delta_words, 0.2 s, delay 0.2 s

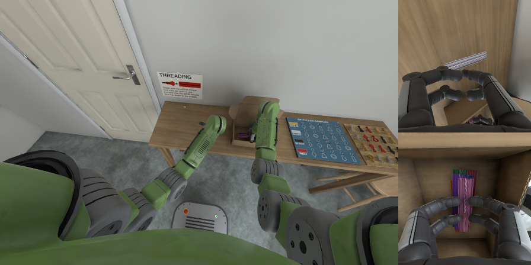R 333 725 442, 0 100 0, -14 0 -99, 12, tips 18 -14 131, 18 13 130, -18 14 131, -18 -14 130. L 97 693 477, 9 87 49, 32 -49 81, 0, tips 0 0 147, 18 -11 108, -18 -11 109, -18 12 109. Base. Camera 748, 0 84 55, 100 0 0

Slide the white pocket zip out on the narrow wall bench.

R up 16t500501500i500500500m500500500r500500500 L down 17t500500500i500500500m500500500r500500500 B500500500
